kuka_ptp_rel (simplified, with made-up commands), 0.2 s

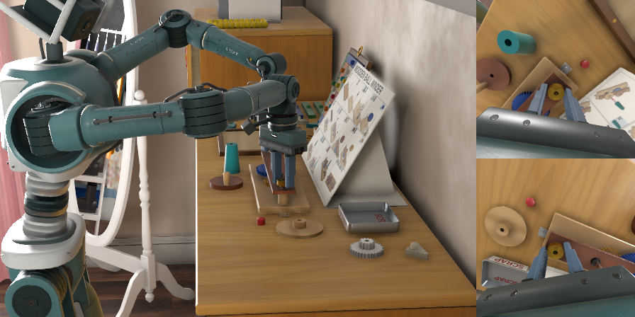R joints 99 18 -97 76 -82 88 -156, 527 -62 1104, 2 -1 -100, -57 82 -2, 32. L joints 118 34 -128 84 -64 73 157, 529 226 1105, 0 0 -100, 87 49 0, 33. Torso joints 501. Base. Camera 333 -1754 1660, 5 96 -28, 100 -6 -1

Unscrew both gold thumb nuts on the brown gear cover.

R: PTP_REL {A1 0.29, A2 -0.07, A3 -0.46, A4 -0.23, A5 0.60, A6 -0.06, A7 20.54}
R: GRIP(37.5)
L: PTP_REL {A1 -1.65, A2 0.76, A3 2.77, A4 0.04, A5 -2.18, A6 1.68, A7 -19.82}
L: GRIP(37.0)
